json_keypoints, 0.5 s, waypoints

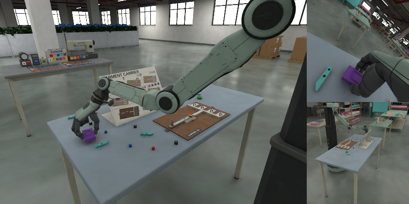R 609 426 885, 1 0 -100, 7 100 0, 47, tips 19 22 149, 30 88 150, 8 88 150, -13 50 70. Base. Camera -221 556 1387, 78 -49 -40, -53 -85 0
{"arm": {"points": [608.4, 426.4, 1004.5, 607.1, 393.0, 884.6, 611.7, 459.4, 884.5], "thumb": [19.3, 22.4, 148.6], "index": [30.4, 88.0, 150.0], "middle": [7.8, 88.2, 149.9], "ring": [-13.5, 49.6, 69.8]}, "base": [0.0, 0.0, 0.000]}

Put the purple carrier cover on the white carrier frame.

{"arm": {"points": [585.0, 414.8, 1004.4, 597.6, 391.7, 884.5, 573.1, 437.3, 884.3], "thumb": [20.7, 41.6, 145.4], "index": [29.8, 78.1, 148.7], "middle": [7.4, 79.2, 147.7], "ring": [-13.5, 52.3, 67.2]}, "base": [0.1, 0.0, 0.001]}
